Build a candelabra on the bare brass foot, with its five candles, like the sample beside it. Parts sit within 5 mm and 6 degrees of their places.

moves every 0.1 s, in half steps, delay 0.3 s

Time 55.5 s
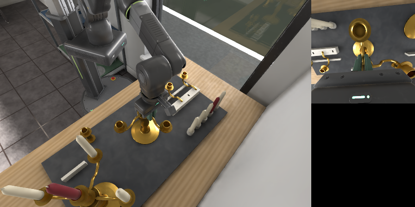C556 R501636327500600498427499431008e470537406

hold
hold
hold
hold
hold
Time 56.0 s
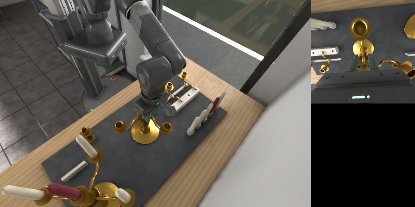C556 R501636327500600498427499431029e470538405

hold
R500472504
R506452509
R531462522
R556488535
R573516546
R577536553
R575544561
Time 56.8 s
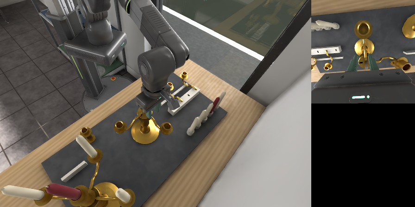C556 R504630329500600498427499431030e470535408

R570544565501500498500
R562546574
R553548581
R541546589
R531546593503502499500
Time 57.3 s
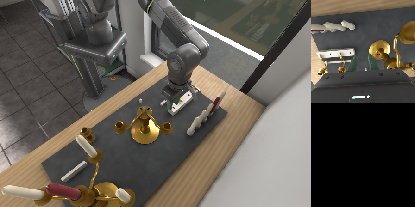C556 R525639344500600499427499432030e481538414

R526552590
R521560579
R513560558
R508554533
R503536514
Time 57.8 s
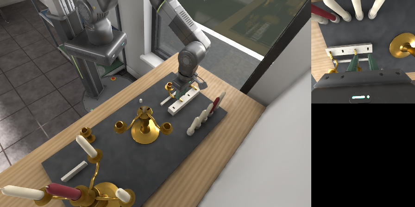C556 R536652365500600500427500432030e490538424

R500516504
hold
hold
R499498502
hold
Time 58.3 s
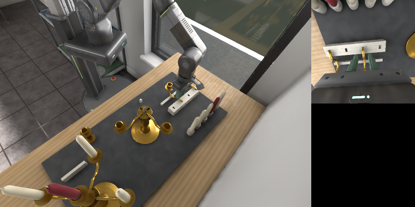C556 R539666376500600500426500432030e495542425

R499502502
R497514501
R496526502
R496528502
R498524503
R499512502
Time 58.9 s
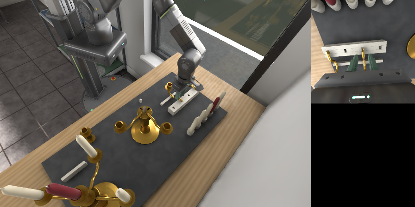C556 R539668375500600500427500432030e496543425

hold
hold
R499498502500500500470
hold
hold
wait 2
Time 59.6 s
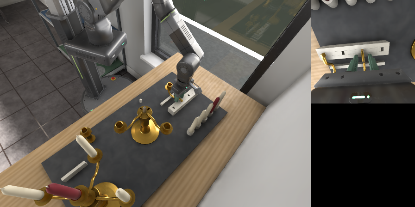C556 R538673376500600500427500432030e497546424

hold
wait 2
R499476502
R499454502
R497434501
R493424500
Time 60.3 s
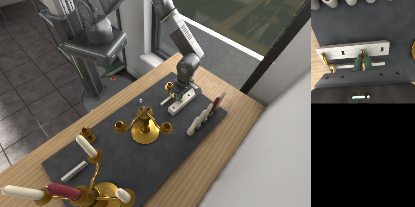C556 R538673376500600500427500432008e497546424

R482412498
R470406495
R450412490501500503500
R431426485
R417444481
